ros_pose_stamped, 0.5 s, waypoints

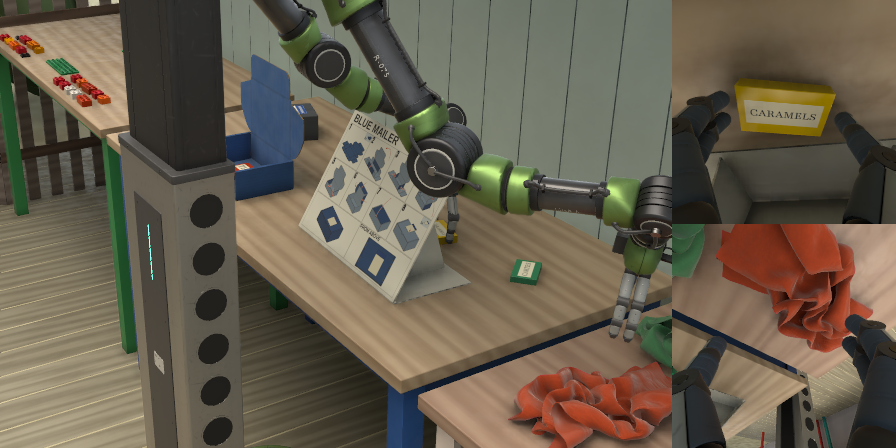R 399 -617 171, -9 11 -99, -76 -65 0, 117, tips 0 -68 146, 12 66 147, -12 67 146. L 544 55 26, -12 4 -99, -29 -96 0, 104, tips 0 60 145, 12 -60 147, -12 -61 147. Base. Camera -779 -1590 995, 49 77 -42, 85 -53 0
right_pose: {position: {x: 0.3995, y: -0.6167, z: 0.1709}, orientation: {x: -0.906, y: 0.417, z: 0.063, w: 0.031}}
right_gripper: {position: 0.1174}
right_thumb: {thumb_x: 0.0000, thumb_y: -0.0681, thumb_z: 0.1458}
right_index: {index_x: 0.0115, index_y: 0.0664, index_z: 0.1467}
right_middle: {middle_x: -0.0115, middle_y: 0.0665, middle_z: 0.1464}
left_pose: {position: {x: 0.5435, y: 0.0552, z: 0.0262}, orientation: {x: -0.988, y: 0.144, z: 0.063, w: 0.011}}
left_gripper: {position: 0.1042}
left_thumb: {thumb_x: 0.0000, thumb_y: 0.0605, thumb_z: 0.1455}
left_index: {index_x: 0.0115, index_y: -0.0602, index_z: 0.1466}
left_middle: {middle_x: -0.0115, middle_y: -0.0615, middle_z: 0.1470}
base: {forward: 0.0000, left: 0.0000, turn_left: 0.000}

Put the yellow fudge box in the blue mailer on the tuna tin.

right_pose: {position: {x: 0.3997, y: -0.6169, z: 0.1706}, orientation: {x: -0.906, y: 0.417, z: 0.063, w: 0.031}}
right_gripper: {position: 0.1172}
right_thumb: {thumb_x: 0.0000, thumb_y: -0.0680, thumb_z: 0.1458}
right_index: {index_x: 0.0115, index_y: 0.0660, index_z: 0.1464}
right_middle: {middle_x: -0.0115, middle_y: 0.0665, middle_z: 0.1462}
left_pose: {position: {x: 0.5434, y: 0.0554, z: 0.0184}, orientation: {x: -0.988, y: 0.144, z: 0.061, w: 0.011}}
left_gripper: {position: 0.0876}
left_thumb: {thumb_x: 0.0000, thumb_y: 0.0512, thumb_z: 0.1454}
left_index: {index_x: 0.0115, index_y: -0.0509, index_z: 0.1466}
left_middle: {middle_x: -0.0115, middle_y: -0.0541, middle_z: 0.1469}
base: {forward: 0.0000, left: 0.0006, turn_left: 0.000}
